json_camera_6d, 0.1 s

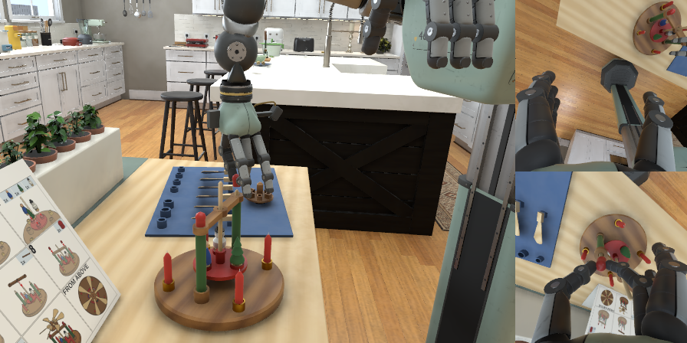R -41 7 805, -1 94 33, 53 28 -80, 11, tips 0 -15 144, 23 80 144, 0 13 146, -23 78 146. L 153 -129 418, -3 94 34, -27 -33 90, 126, tips 0 76 145, 23 -74 147, 0 -74 147, -23 -74 147. Base. Camera 493, 3 -94 -34
{"right": {"position": [-0.041, 0.007, 0.805], "rotation": [0.846, -0.167, 0.507, 0.534, 0.285, -0.796], "gripper": 0.011, "thumb": [0.000, -0.015, 0.144], "index": [0.023, 0.080, 0.144], "middle": [0.000, 0.013, 0.146], "ring": [-0.023, 0.078, 0.146]}, "left": {"position": [0.153, -0.129, 0.418], "rotation": [-0.963, 0.061, -0.264, -0.269, -0.334, 0.904], "gripper": 0.126, "thumb": [0.000, 0.076, 0.145], "index": [0.023, -0.074, 0.147], "middle": [0.000, -0.074, 0.147], "ring": [-0.023, -0.074, 0.147]}, "base": [0.000, 0.000, 0.000]}

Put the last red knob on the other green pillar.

{"right": {"position": [-0.041, 0.009, 0.806], "rotation": [0.846, -0.198, 0.494, 0.533, 0.313, -0.787], "gripper": 0.000, "thumb": [0.000, 0.008, 0.131], "index": [0.023, 0.077, 0.145], "middle": [0.000, -0.020, 0.126], "ring": [-0.023, 0.078, 0.145]}, "left": {"position": [0.153, -0.128, 0.417], "rotation": [-0.963, 0.060, -0.264, -0.269, -0.333, 0.904], "gripper": 0.126, "thumb": [0.000, 0.076, 0.145], "index": [0.023, -0.074, 0.147], "middle": [0.000, -0.074, 0.147], "ring": [-0.023, -0.074, 0.147]}, "base": [0.000, 0.000, 0.000]}
